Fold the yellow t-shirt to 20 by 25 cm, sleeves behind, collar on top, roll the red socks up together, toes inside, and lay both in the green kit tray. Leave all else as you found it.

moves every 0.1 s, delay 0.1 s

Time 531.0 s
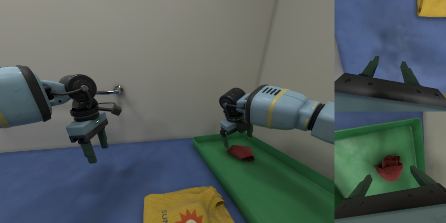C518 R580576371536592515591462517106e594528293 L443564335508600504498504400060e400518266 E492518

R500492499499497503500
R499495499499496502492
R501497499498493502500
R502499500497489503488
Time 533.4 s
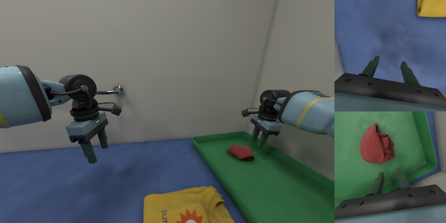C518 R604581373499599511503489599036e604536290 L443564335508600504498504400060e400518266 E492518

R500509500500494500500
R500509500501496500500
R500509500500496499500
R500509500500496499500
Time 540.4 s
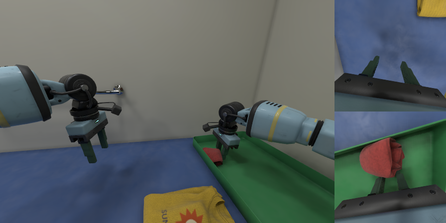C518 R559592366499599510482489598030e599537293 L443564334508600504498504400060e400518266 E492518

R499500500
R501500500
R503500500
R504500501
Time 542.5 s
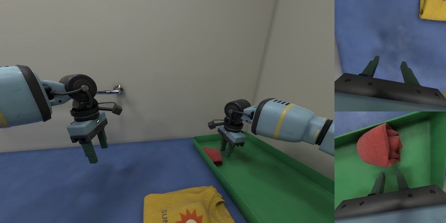C518 R565589366499599510484489598030e601537292 L443564335508600504505504400060e400518267 E492518

R501487498500503501500 L501501500499490501500
R501486498500503501500 L501500500499489500500
R501486497499503500500 L501501501499488500500
R500486497499504500500 L501501501499487500500
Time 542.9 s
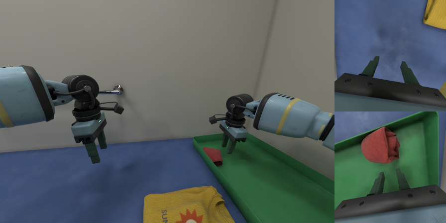C518 R565583365498599511489489599033e602534291 L444564335506600503520502402060e401518267 E492518

R500487497500504500503 L501501501499486500500
R501487497500504501500 L501501501498485500500
R501488497500504501500 L501501500498485500500
R500490497500504500500 L501502500498485500500
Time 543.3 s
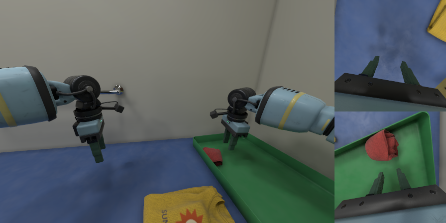C518 R566577364498599510494490599036e602532291 L444565335506600503540500408060e403517268 E492518

R499491496500504500503 L501501501499485500500
R497491494500505501500 L501501501499484501500
R494492491500505501500e502492496 L502501501498483501500e506495500
R488493488499505501500 L502501501498483500500
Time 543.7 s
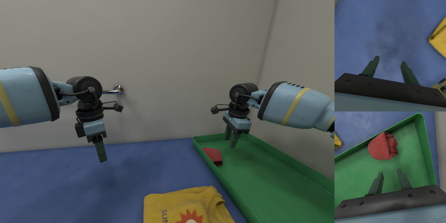C518 R565573362498599510501490599039e603530290 L445565335505600501560498420060e404517268 E492518

R483493485499506501504 L501501501498483500500
R478494482500506501500 L501502501498482500500
R474494479500505501500 L502502501498482500500
R470494477499505502500 L502502501499482500500
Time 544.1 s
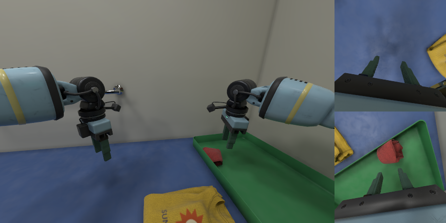C518 R558570356498599510509490599043e603527288 L445566336505600499579496438060e406516268 E492518

R467495476499505502504 L501502501499481501500
R466496476499506501500 L501502501498481501500e503503503
R465496476499506501500 L502502501498482500500
R465496477500505501500 L502502501498482500500
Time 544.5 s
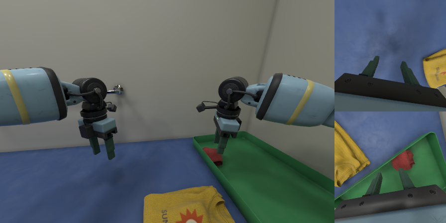C518 R545568346497599510518491598047e602525288 L446566336504600498593495463060e407516269 E492518

R466497478500505501504e488490502 L501501500498481500500
R468498480499505502500 L502501500498481500500
R470499483499506502500 L501501501498482500500
R472500485499505501500 L501502501498482501500
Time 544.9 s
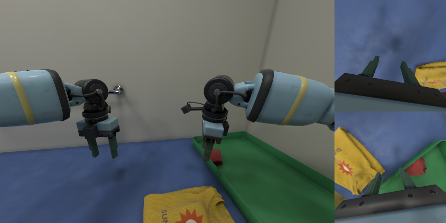C518 R530566337496599510526492596051e597521290 L447567337506600497599494490060e409516270 E492518

R473500487499504501500 L502502501498482501500
R474500487499504502500 L502501501498482500500
R475501488499505502503 L502502501498482500500
R477501489499504501500 L501502501499483500500
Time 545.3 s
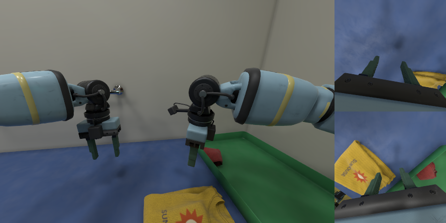C518 R518566331494599509533493594051e590520292 L447568337506600495598495517060e410516271 E492518

R477501489499504501500e484494502 L502501501499483500500
R477501490499504501500 L501501501498483500500
R477501490499504501500 L502501501498484501500
R478502491499504502500 L501502501499485501500e500503502
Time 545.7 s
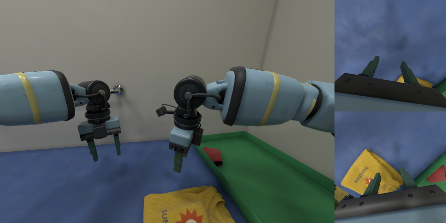C518 R508566326493599508539495592054e583518293 L448568337508600494591496542060e411516271 E492518

R479502492499504502503 L502501501499485500500
R480502493499504501500 L501502501498486500500
R480502493500503501500 L501501501498487500500
R481502494500503501500 L501501500499487500500
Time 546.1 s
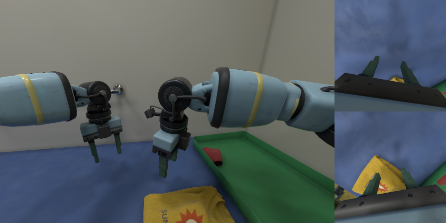C518 R499567322492599507544497590057e576517294 L449569338508599494579497561060e412517272 E492518

R482502494499503501500 L502501500499487500500
R483503495499503501500 L501501501499488500500
R484503496499503501503 L501501501499490500500
R485503496500503501500 L501501501499491500500
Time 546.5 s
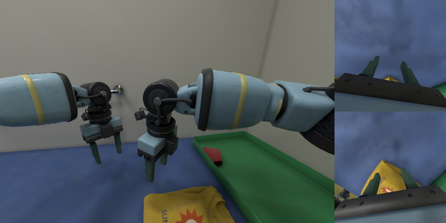C518 R491568320491599507548499587057e570517295 L449570338510599493566499575060e412517272 E492518

R486503496500502501500 L501500501499491500500
R488503497500502501500 L501500500499492500500
R489502498499502501500 L501501500499493500500
R494501499
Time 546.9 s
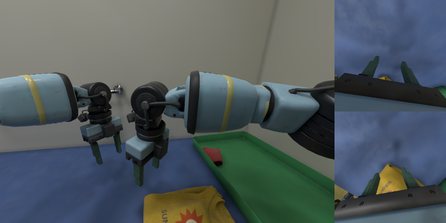C518 R485570318490599507552500586060e565518295 L449570338511599493556500583060e412517272 E492518

R498501499
hold
hold
E500502
E497518
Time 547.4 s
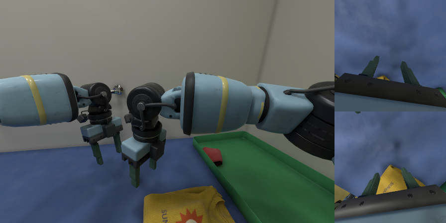C518 R483570318489599506553501585060e564518295 L450570338511599493553500585060e412517272 E492518

E492545
E487571
E485581
E487568
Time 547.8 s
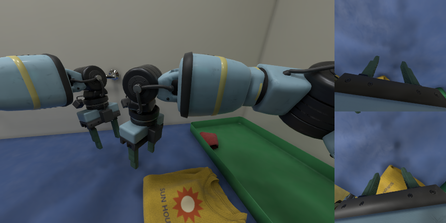C526 R481567318489599506550501586060e562515297 L447567337511599493551500586060e411514270 E491526

hold
hold
hold
hold
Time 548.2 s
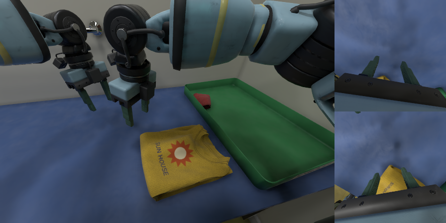C540 R477562318489599505547501589060e559510301 L442562337511599494547500588060e410509268 E488540

hold
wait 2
B500501498
B498504493
B496508485
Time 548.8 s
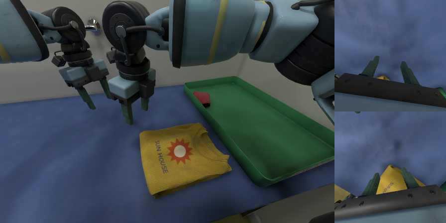C540 R477562318489599505546501589060e559510302 L442562337511599494547500588060e409509267 E488540

B493513476
B491517467
B490522459
B488526452
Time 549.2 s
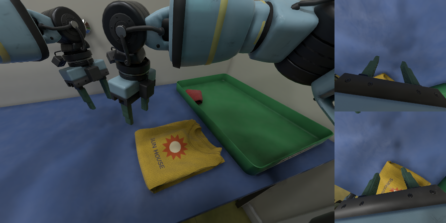C540 R477562318489599505546501589060e558510303 L442562337511599494547500588060e409509267 E488540

B487529445
B485532440
B484534435
B484537431
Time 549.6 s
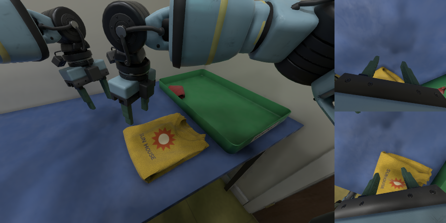C540 R477562318489599505546501589060e557510304 L442562337511599494547500588060e409509266 E488540

B483538429
B483539428
B483540426
B483540426
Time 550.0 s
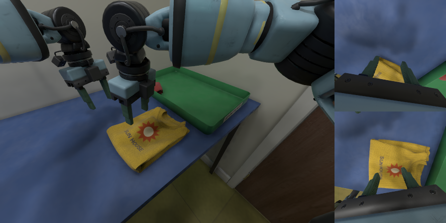C540 R477562318489599505546501589060e557510305 L442562337511599494547500588060e409509266 E488540

B483538428
B484536431
B484535434
B485532440
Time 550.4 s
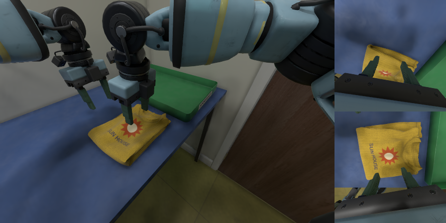C540 R477562318489599505546501589060e557510304 L442562337511599494547500588060e409509267 E488540

B486529445
B488526451
B490522458
B492518466
